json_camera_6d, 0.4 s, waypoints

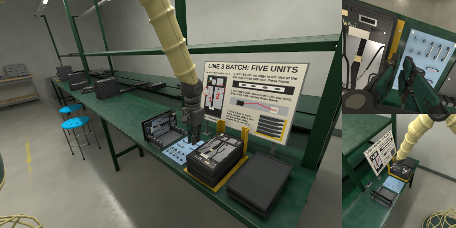R 103 109 708, 10 91 40, -66 -24 71, 10. Camera 503, -9 -91 -41
{"arm": {"position": [0.103, 0.109, 0.708], "rotation": [-0.743, 0.339, -0.577, -0.661, -0.243, 0.710], "gripper": 0.010}}

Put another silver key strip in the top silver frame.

{"arm": {"position": [0.047, 0.133, 0.762], "rotation": [-0.744, 0.335, -0.578, -0.662, -0.250, 0.707], "gripper": 0.010}}
